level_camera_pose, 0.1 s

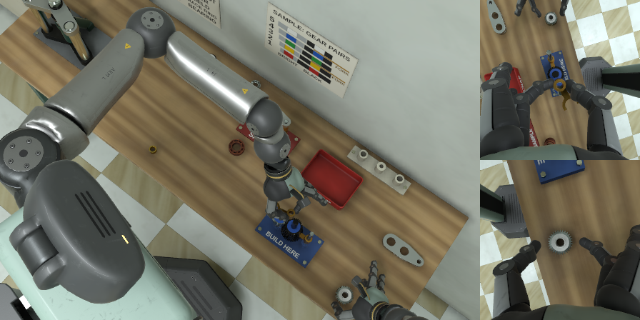R 279 1408 135, -31 88 36, 77 0 64, 63, tips 0 -41 145, 23 102 129, 0 40 146, -23 100 131. L 121 1244 313, 23 89 -40, -85 -1 -52, 14, tips 0 16 144, 23 -80 144, 0 -15 146, -23 -81 144. Base. Camera 1448, 0 94 34, 100 0 0
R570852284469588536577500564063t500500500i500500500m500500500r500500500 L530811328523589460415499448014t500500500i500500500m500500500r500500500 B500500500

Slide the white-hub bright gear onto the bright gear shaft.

R570852284469588536577500564064t500499500i500499500r500503497 L539811321520589458410500456000t500486494m500522490
